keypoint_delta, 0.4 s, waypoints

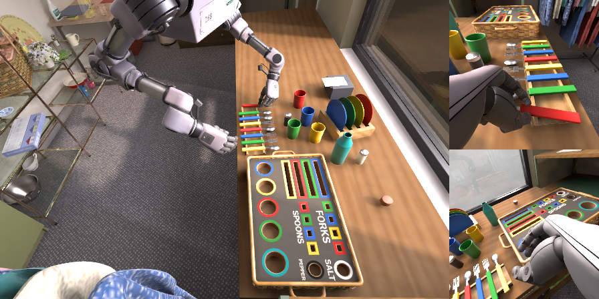R -39 639 597, 45 69 57, 69 14 -71, 26, tips 15 26 125, 22 67 125, 5 67 125, -13 68 122, -33 68 109. L 114 814 982, -54 84 -4, -24 -10 97, 1, tips 11 -36 124, 22 -60 125, 5 -44 69, -11 -40 61, -27 -38 56. Base. Camera 851, -7 77 64, 100 9 0

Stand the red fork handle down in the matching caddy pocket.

R500500500503501497497499504t500500500i500500500m500500500r500500500l500500500 L469442477501501496499500505t508476490i498524489m500500495r500499495l500499497 B500500500
